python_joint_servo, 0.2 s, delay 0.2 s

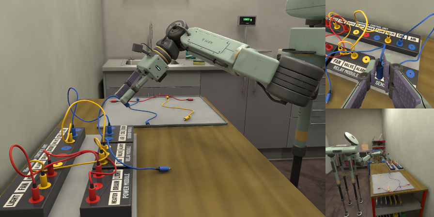R joints -62 98 71 117 119 90 -71, 801 78 169, 68 23 -69, 32 -95 -1, 12. Torso joints 611. Base. Camera 768 894 357, -9 -96 -27, -100 9 0
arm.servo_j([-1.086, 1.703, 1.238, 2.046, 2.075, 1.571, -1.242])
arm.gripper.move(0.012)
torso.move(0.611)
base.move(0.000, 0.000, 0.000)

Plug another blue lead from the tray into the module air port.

arm.servo_j([-0.995, 1.631, 1.411, 1.944, 2.243, 1.516, -1.342])
arm.gripper.move(0.011)
